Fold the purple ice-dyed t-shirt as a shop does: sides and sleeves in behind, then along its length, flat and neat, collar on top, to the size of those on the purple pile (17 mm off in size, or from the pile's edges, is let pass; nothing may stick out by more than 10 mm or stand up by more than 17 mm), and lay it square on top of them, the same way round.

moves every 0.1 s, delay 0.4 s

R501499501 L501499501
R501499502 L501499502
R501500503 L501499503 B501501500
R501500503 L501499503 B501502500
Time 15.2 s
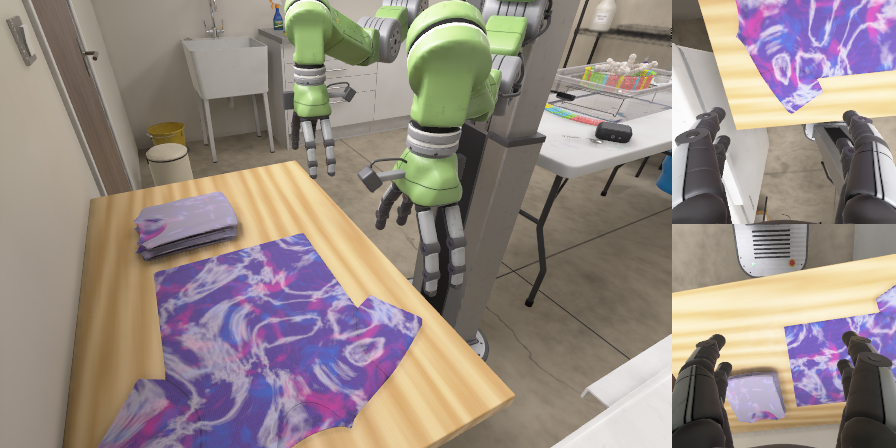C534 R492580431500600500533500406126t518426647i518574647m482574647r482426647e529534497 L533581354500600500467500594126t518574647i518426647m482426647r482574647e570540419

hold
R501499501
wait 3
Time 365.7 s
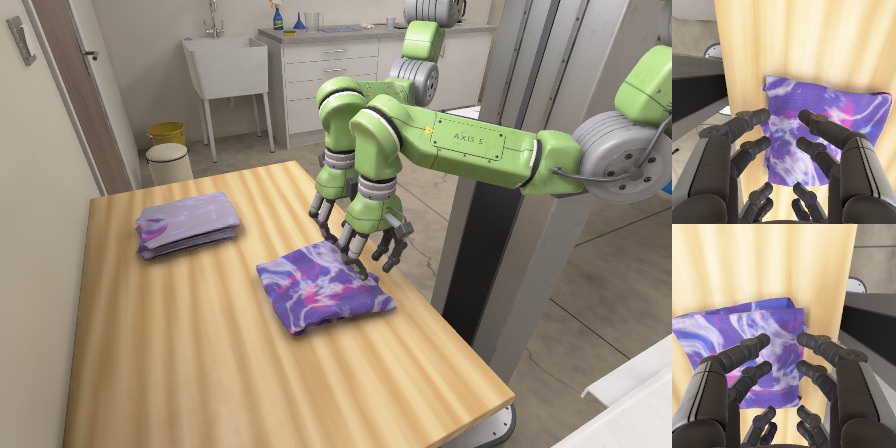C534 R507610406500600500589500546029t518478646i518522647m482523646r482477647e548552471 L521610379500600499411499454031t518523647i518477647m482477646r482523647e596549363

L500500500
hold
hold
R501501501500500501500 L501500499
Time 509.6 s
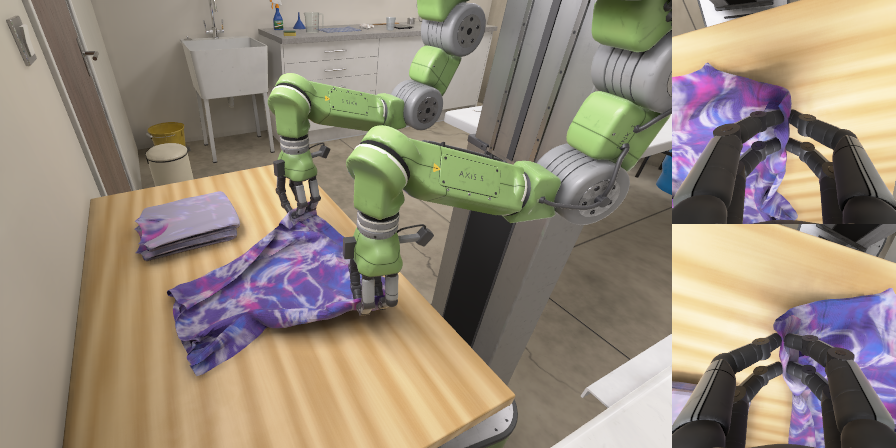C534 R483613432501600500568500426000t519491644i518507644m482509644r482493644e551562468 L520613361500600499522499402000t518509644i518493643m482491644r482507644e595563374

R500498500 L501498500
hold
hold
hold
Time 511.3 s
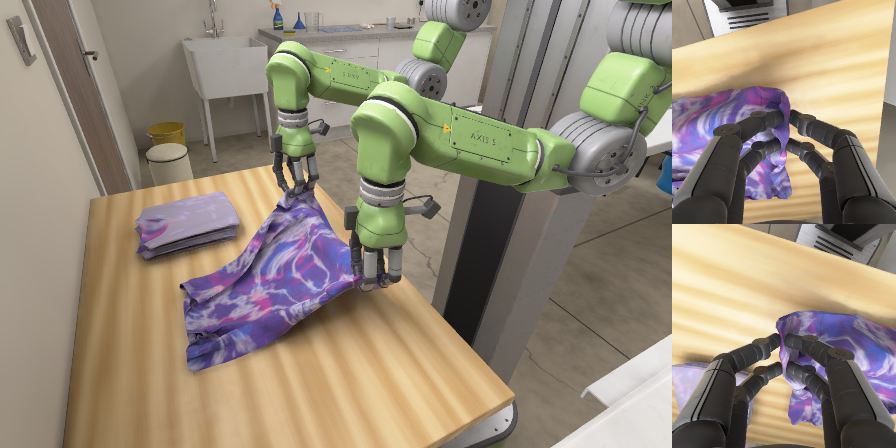C534 R482600432498600499568501426000t519491644i518507644m482509644r482493644e551552468 L520600360498600499521499402000t518509644i518493643m482491644r482507644e595552375

R493485497498499504500 L495486495498501503500
R492485497498499504500 L494485495498500504500
R492485497499499504500 L493485494498500504500
R491484496498500504500 L492484493497501504500
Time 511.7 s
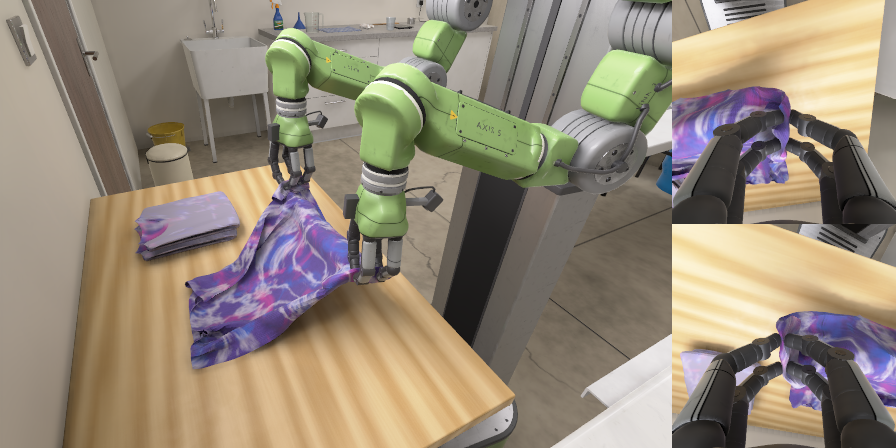C534 R480595431494600497568502427000t519491644i518507644m482509644r482493644e550551467 L518595358493600497520498402000t518509644i518493643m482491644r482507644e595552375

R490484495498500505500 L491484493497501504500
R490484495498499505500 L491484494498500505500
R489484494498499505500 L490484494498500505500
R489484494498500505500 L489483493497501505500
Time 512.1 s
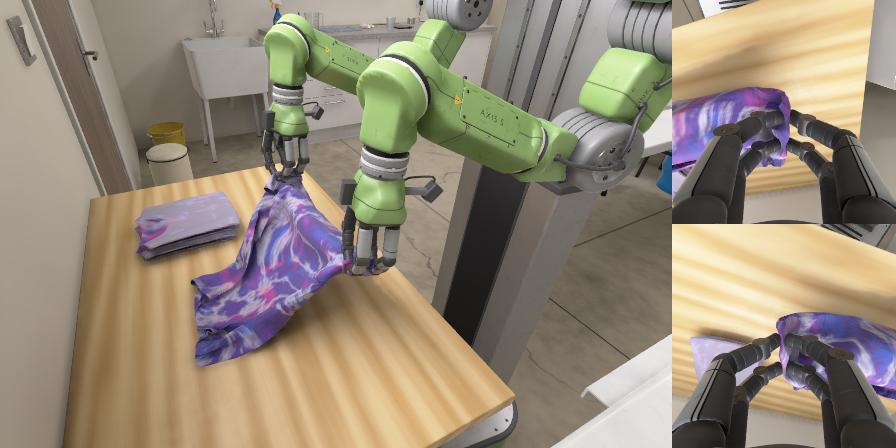C534 R476589430489599494569504428000t519491644i518507644m482509644r482493644e549550467 L515589355488599494520496402000t518509644i518493643m482491644r482507644e594551375

R488484494497500505500 L488483492497501505500
R488483494497499505500 L488483492497500505500
R487483493498499505500 L488484493497500505500
R487483493498500505500 L488483493497500505500
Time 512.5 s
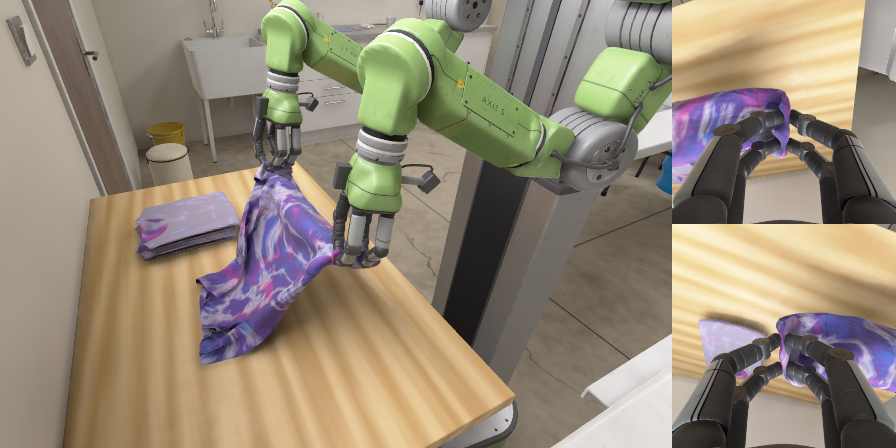C534 R472582427482598491569506428000t519491644i518507644m482509644r482493644e547550466 L511583352482598491520494402000t518509644i518493643m482491644r482507644e591551375

R487484493497500505500 L487483493497500505500
R487483493497500506500 L487484492497501505500
R486483492497500506500 L486484492497501505500e487503497
R486483492497500506500 L486483492497500506500e487503497
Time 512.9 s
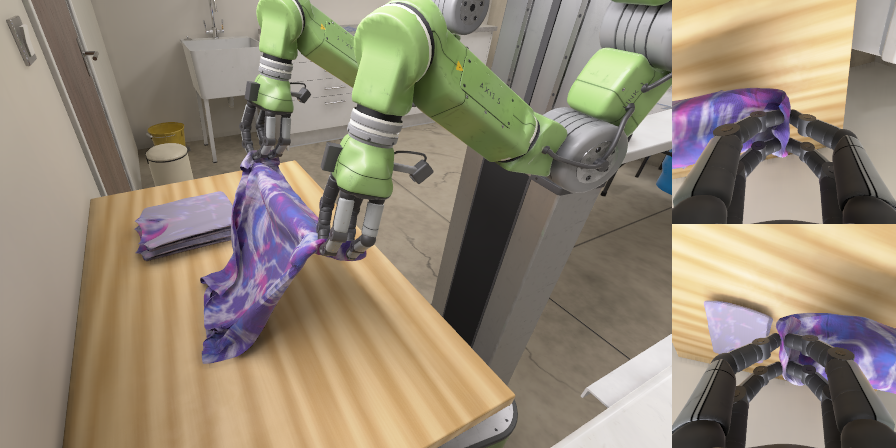C534 R466576424476596487569508428000t519491644i518507644m482509644r482493644e543549464 L505576349475596487520492402000t518509644i518494643m482491644r482507644e587551374

R486484492497500505500e494500497 L486483492497500506500e486503497
R486484492498500506500 L486483492497500506500
R486484493498500506500 L486484492497500505500
R486483492497500506500 L486484492497500505500
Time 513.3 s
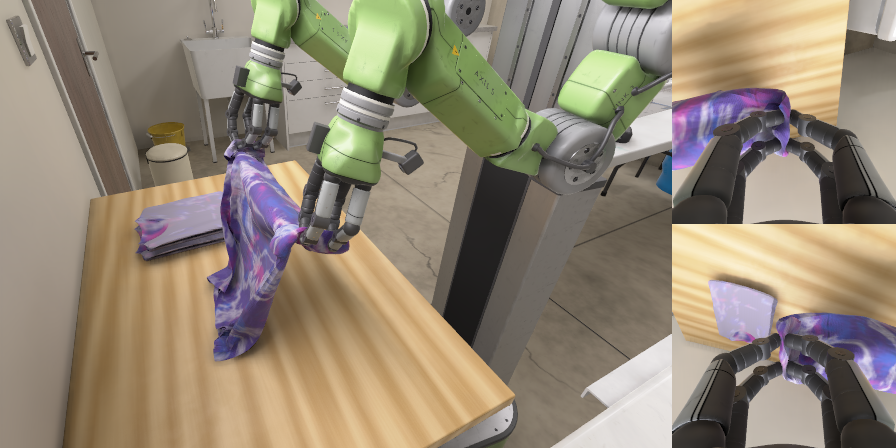C534 R460569421468593484568510428000t519491644i518507644m482509644r482493644e539549462 L499569345468593483519489403000t518509644i518494643m482491644r482507644e582551373

R486484492497500505500 L486484493497500506500
R485485492497499505500 L486484493497500506500
R485485492497500506500 L486485492497500506500
R486485493497500506500 L486485492498500505500
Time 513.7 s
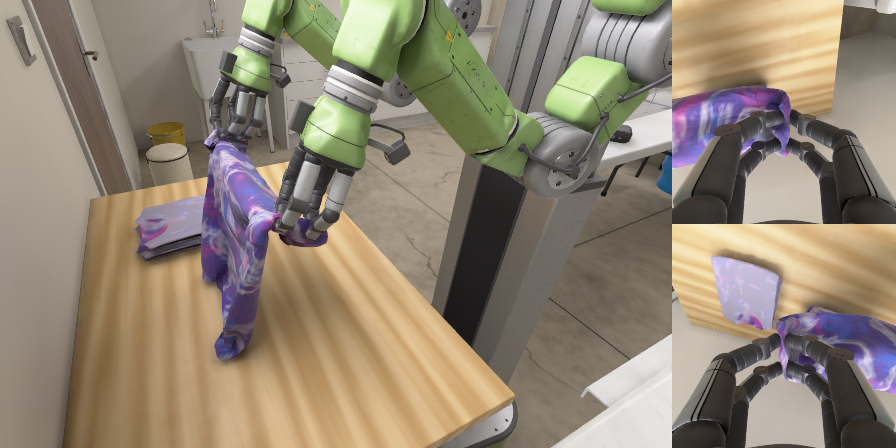C534 R454562417461590481567513427000t519491644i518507644m482509644r482493644e535548459 L493562341461590479521487403000t518509644i518494643m482491644r482507644e577552371

R486485492498500506500 L486485492498500505500
R486486493498500505500 L486485493497500506500
R486486492497500505500 L486487492497500506500
R486486493497500505500 L486487493497500505500
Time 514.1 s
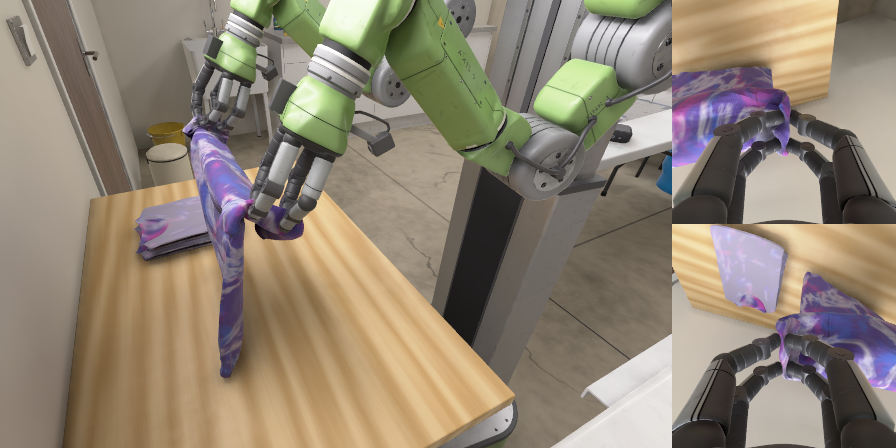C534 R447556413455586477566515427000t519491644i518507644m482509644r482493644e530548457 L486556338455586476522485404000t518509644i518494643m482491644r482507644e571552369

R486487493497500505500 L486487492497500505500
R486488493497500505500 L486487493498500505500
R486488493498500505500 L487488493498500505500
R487489493498500505500 L487488493497500505500
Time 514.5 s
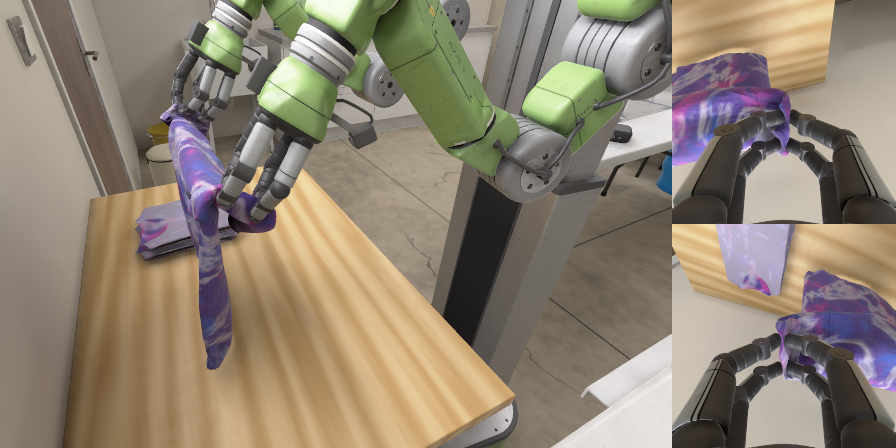C534 R441550410449582474565517426000t519491644i518507644m482509644r482493644e526547455 L480550334448581473523483404000t518509644i518494642m482491644r482507644e566552368

R487489493498500505500 L487489493497500504500
R487489493498500505500 L487489493498500504500
R487490493498500504500 L487490494498500505500
R488491494498500504500 L488491494498500504500
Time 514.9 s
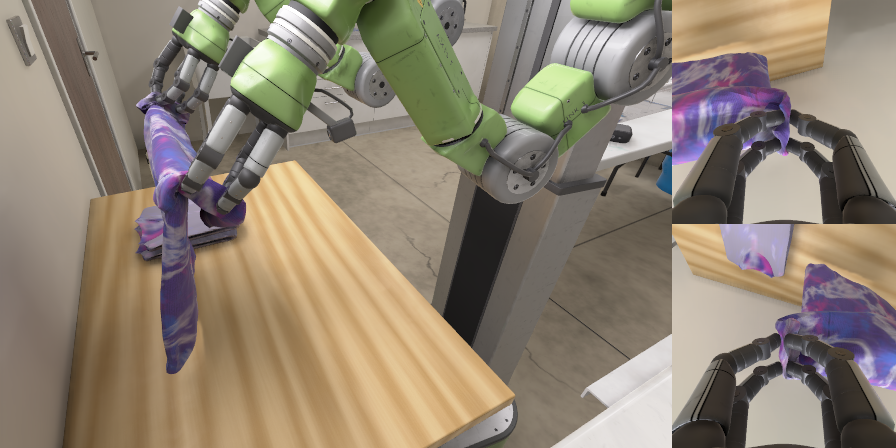C534 R434545406444577471564518425000t519491644i518507644m482509644r482493644e522546452 L473545331443577471524482405000t518509644i518494642m482491644r482507644e561551366

R488491495498500504500 L488491494498500504500
R489491495498500504500 L489491494498500504500
R490492494498500504500 L490492494498500504500
R490492494498500504500 L490493495498500503500
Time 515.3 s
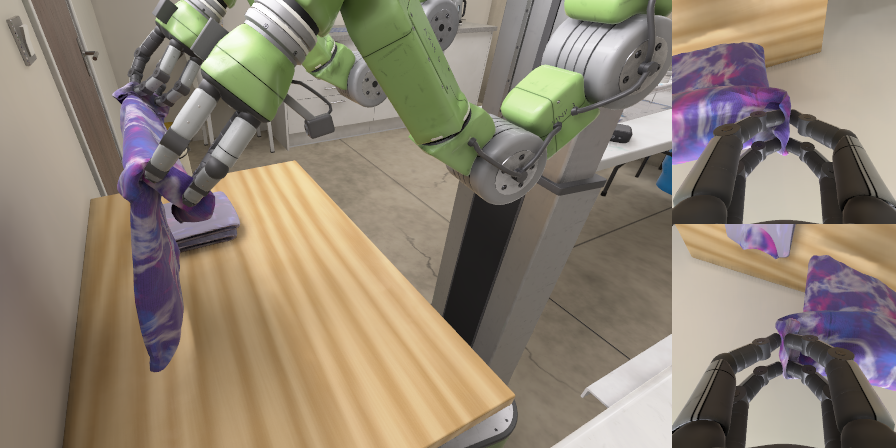C534 R428541403439573469563520425000t519491644i518507644m482509644r482493644e518546450 L467541328439572468526480405000t518509644i518494642m482491644r482507644e557551364

R490494495498500503500 L491493495498500503500
R491494496499500503500 L491493496498500503500
R492494497499500503500 L492494496498500503500
R493494497499500503500 L493495496499500503500
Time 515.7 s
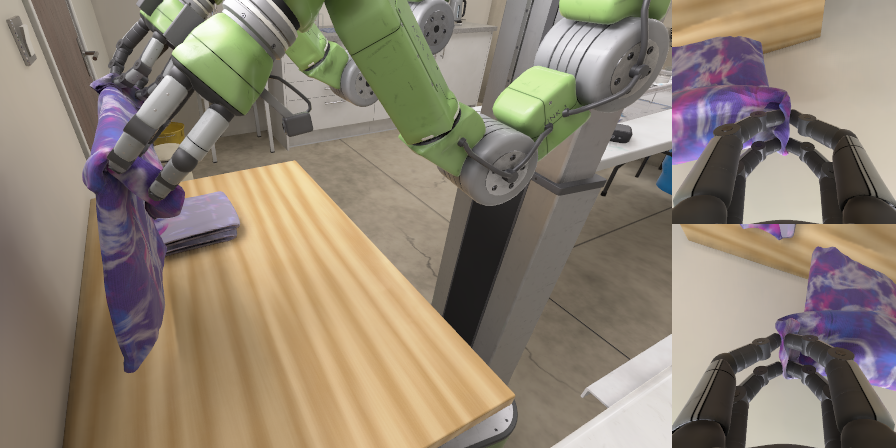C534 R423538400435569467562521424000t519491644i518507644m482509644r482493644e515545449 L462538325435568466527479406000t518509644i518494642m482491644r482507644e553550363

R496497498
hold
L501499501
hold
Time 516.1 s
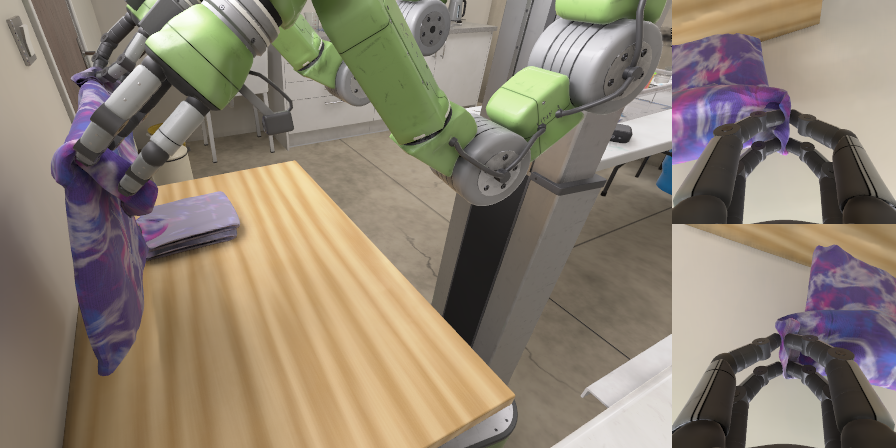C534 R418535398433566466561522424000t519491644i518507644m482509644r482493644e513544447 L458535323433565465527477407000t518509644i518494642m482491644r482507644e551550362

hold
R501499501
hold
R502498502 L502499501
